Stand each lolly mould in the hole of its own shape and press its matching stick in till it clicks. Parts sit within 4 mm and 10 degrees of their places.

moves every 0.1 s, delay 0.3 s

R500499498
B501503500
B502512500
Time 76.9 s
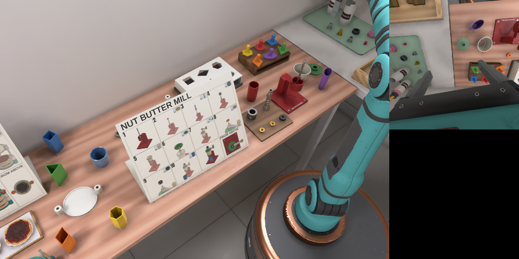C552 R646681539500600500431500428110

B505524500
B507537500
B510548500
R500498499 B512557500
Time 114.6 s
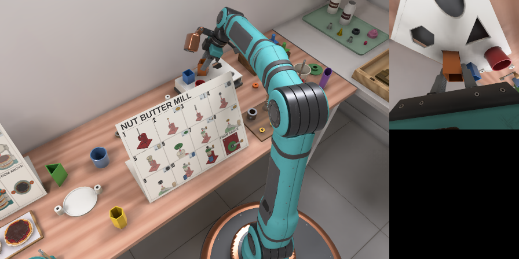C552 R509726507458590498506500400034

hold
hold
R500499499500500500511
hold
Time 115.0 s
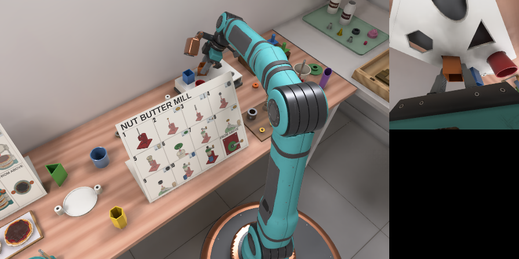C552 R509730507458591498506500400034

hold
hold
R500497498
R500491498
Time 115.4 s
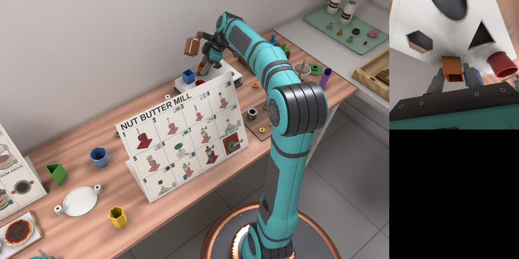C552 R509730507458590498506500400045

R500482498
R500471499
R498465497
R486469486
R471478473500500500514
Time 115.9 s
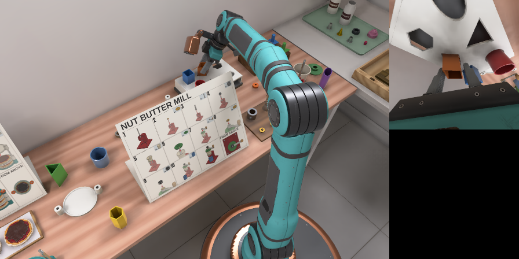C552 R509727507458590498506500400045

R457486462
R451491457500499500500
R449492455
R449493454500498501500
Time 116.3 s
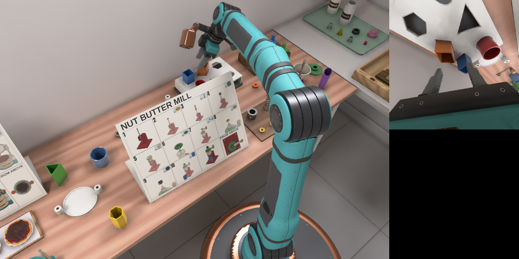C552 R503718502458591498506500400059

R449493455
R449494454
R449495454500499501500
R449494454500498501500
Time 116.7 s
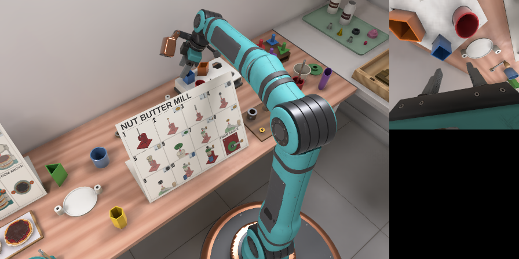C552 R486716487458591497507501400059

R449495454
R449496454499498501500
R449496453
R450496453500498501500
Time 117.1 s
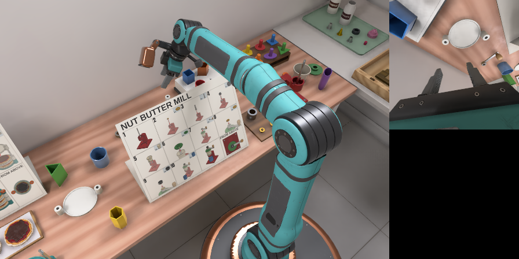C552 R469714472457590497509501400059

R450497454500498500500
R450497453
R450498454499498501500
R450498453
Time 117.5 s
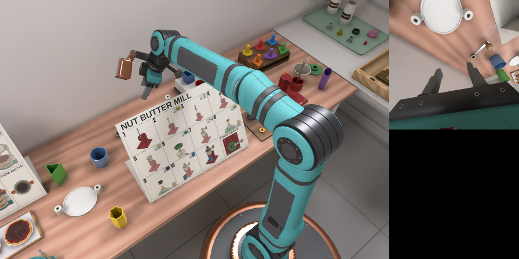C552 R452713456457590496511501401059

R451499453500498501500
R451500453500498501500
R451501452
R452502452499498501500
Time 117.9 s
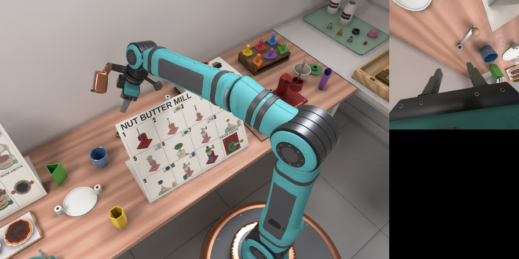C552 R435713440457590495513500401059

R453502451
R454504451500498501500
R455505450
R457507448500498501500
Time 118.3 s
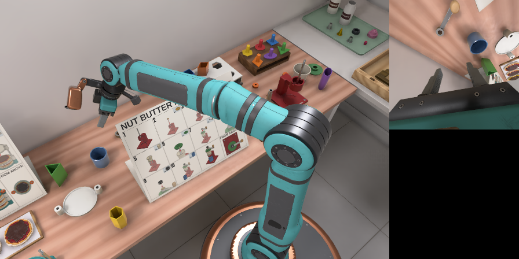C552 R419714424457590494515500401059

R461509446
R465511444
R471508446
R477505450
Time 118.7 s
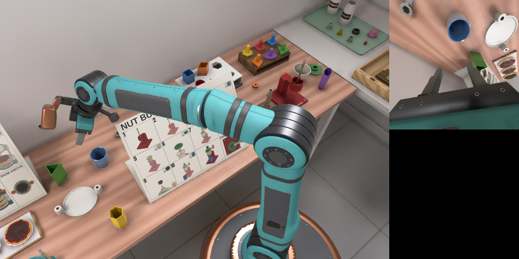C552 R403716407457590494516501401059

R482502461
R486502472
R490505485499499500500
R493508493
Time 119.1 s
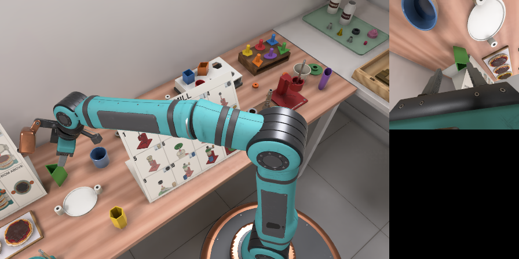C552 R393719389457590493517501401059

R496509498
R497507499
R499504500
R500501500
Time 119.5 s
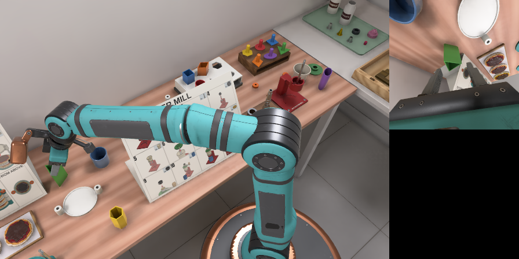C552 R390722383457590493517500402059

hold
hold
hold
hold
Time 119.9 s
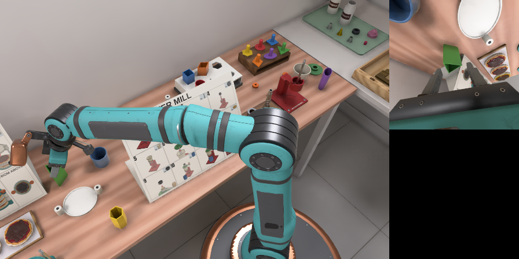C552 R389724383457590492518500402059

R502498501
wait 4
R498507500
R495516500
R491523500
R490523499
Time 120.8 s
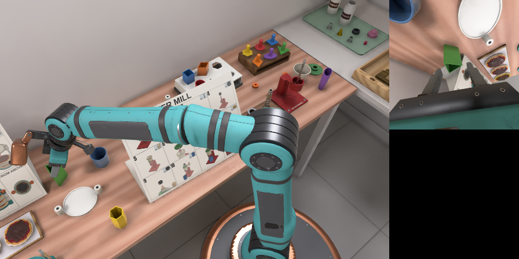C552 R389723383457590492518500402059

R492518499
R495513498
R497508499
R499504499
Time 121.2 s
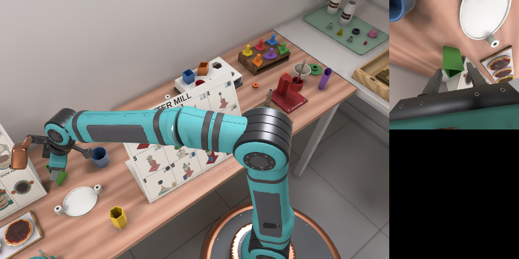C552 R386730383457590492518500402059

R500501500
hold
R501498500501500500482
hold
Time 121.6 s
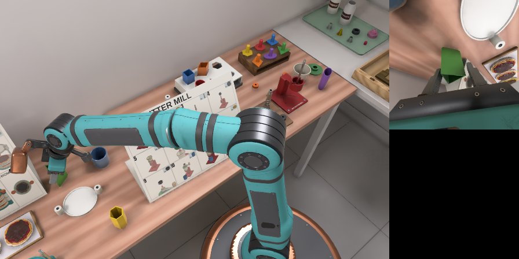C552 R384734383457590492518500402059

hold
hold
hold
hold
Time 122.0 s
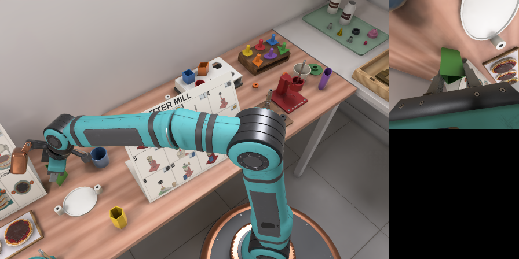C552 R384734383458590493518501402044

R501491500
R502482501
R503467503
R506456507
R513449518499501500500
R522449530499503500500
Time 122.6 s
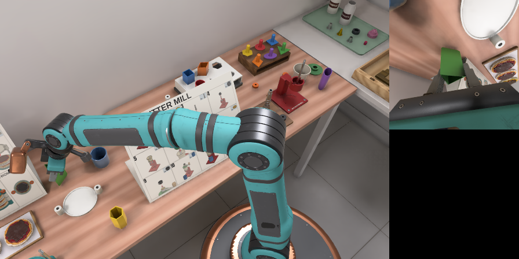C552 R384732383458590493518501402044

R532456543500504500500
R539466549500505500500
R544477553500506500500
R547484553500507500500
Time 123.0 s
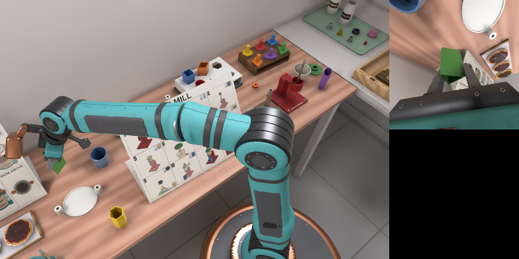C552 R387717388458590493516500401044

R549489553501508500500
R550490552501508500500
R552493551501507500500
R553493550500507500500
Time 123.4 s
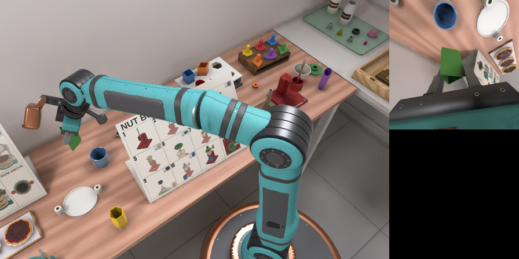C552 R401708405457590495510500400044

R554494548500507500500
R555494547501508500500
R556495546501508499500
R557495546501508499500
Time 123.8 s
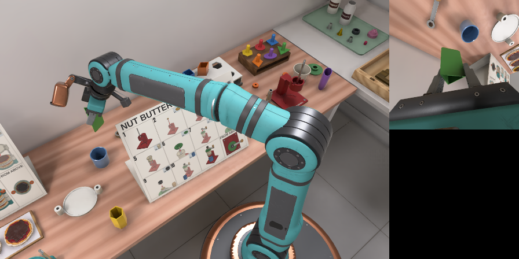C552 R417705423456590499502500400044

R558495544500507499500
R559494543500507500500
R560493542501507500500
R561493541501508500500
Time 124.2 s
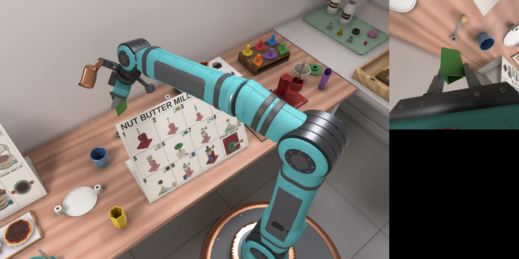C552 R436704439457590503493500400044

R561494540501508499500
R561494538500508499500
R562494537500507499500
R563494536501508499500
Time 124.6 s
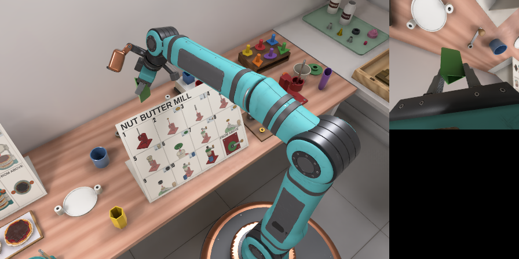C552 R456702454457590507485500401044

R564494535501508499500
R564495534501508499500
R564497533500507499500
R565501533500507499500
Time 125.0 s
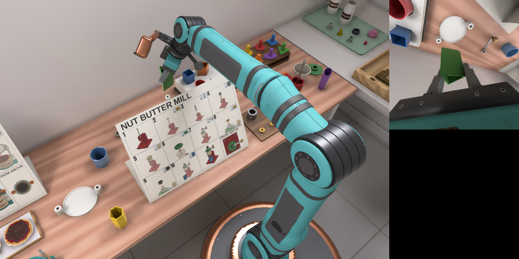C552 R476700467458590510476500403044

R565506532500506499500
R563513530501505499500
R555522526501504499500
R544530522
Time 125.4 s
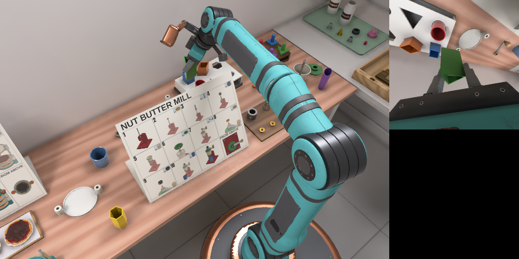C552 R498699478459590514468500405044

R529532516
R517530510
R507523504
R502518500
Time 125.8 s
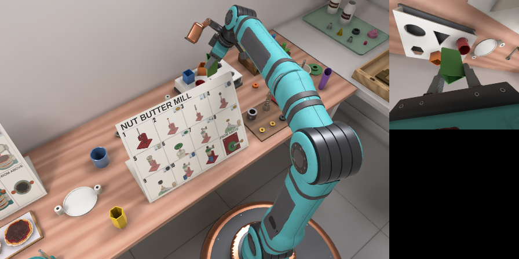C552 R517705488460590516463500407044

R500513499500500500500
R500509499
R500505499
hold
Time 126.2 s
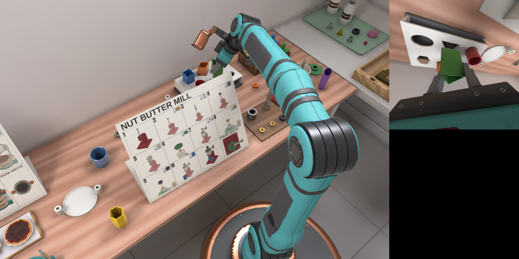C552 R521714491460590517463501407044

hold
hold
hold
hold
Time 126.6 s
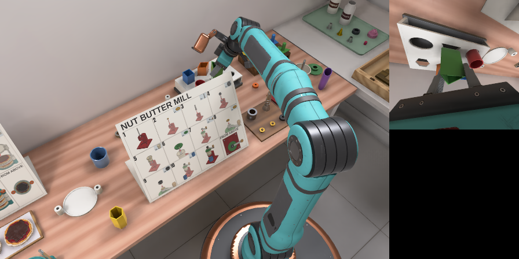C552 R521717491460590516463501407044

R499499497
hold
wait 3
R500504499
R499510499
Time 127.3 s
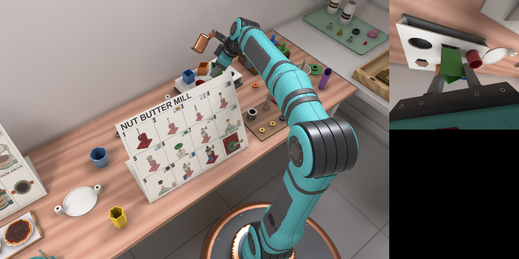C552 R521717491460590516463501407044

R499517498
R499520499
R500522498
R500523498
R500518499
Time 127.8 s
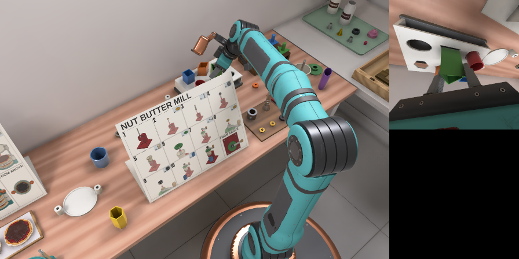C552 R520720491460590516463500407044

R500513499
R500506499
hold
hold
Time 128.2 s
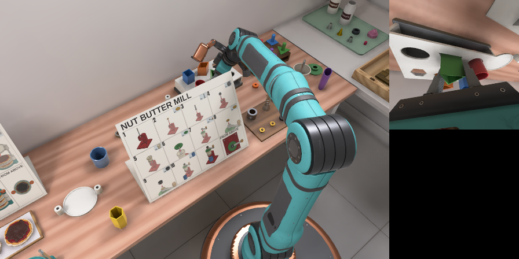C552 R520728491460590516463500407044

hold
R500499499500500500511
hold
hold
